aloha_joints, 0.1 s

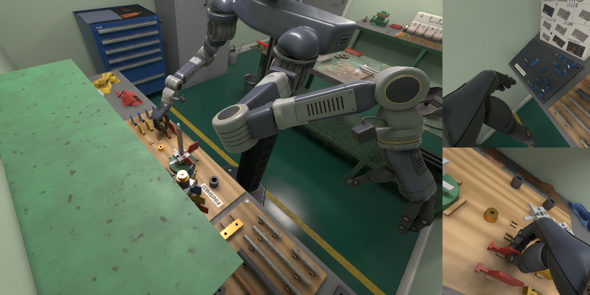R joints 95 43 -123 105 30 -43 23, 403 -196 50, -3 14 -99, 98 21 0, 0, tips 15 38 124, 24 54 125, 6 54 125, -10 40 64, -21 39 58. L joints 28 86 57 105 -72 -93 -34, 179 620 423, 0 0 -100, 2 -100 0, 96, tips 15 12 123, 21 -106 124, 4 -106 125, -13 -107 122, -28 -104 102. Torso joints 730. Base. Camera 584 617 791, -38 -56 -74, -86 50 7
[0.484, 1.508, 0.997, 1.831, -1.251, -1.625, -0.600, 1.00, 0.015, 0.012, 0.123, 0.021, -0.106, 0.124, 0.004, -0.106, 0.125, -0.013, -0.107, 0.122, -0.028, -0.104, 0.102, 1.658, 0.746, -2.140, 1.827, 0.517, -0.747, 0.394, 0.00, 0.015, 0.038, 0.124, 0.024, 0.054, 0.125, 0.006, 0.054, 0.125, -0.010, 0.040, 0.064, -0.021, 0.039, 0.058, 0.730, 0.000, 0.000, 0.000]

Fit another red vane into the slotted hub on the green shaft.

[0.484, 1.508, 0.997, 1.831, -1.251, -1.625, -0.600, 1.00, 0.015, 0.012, 0.123, 0.021, -0.106, 0.124, 0.004, -0.106, 0.125, -0.013, -0.107, 0.122, -0.028, -0.104, 0.102, 1.658, 0.747, -2.140, 1.829, 0.518, -0.748, 0.394, 0.00, 0.016, 0.053, 0.119, 0.022, 0.047, 0.123, 0.005, 0.048, 0.122, -0.010, 0.040, 0.061, -0.020, 0.040, 0.055, 0.730, 0.000, 0.000, 0.000]
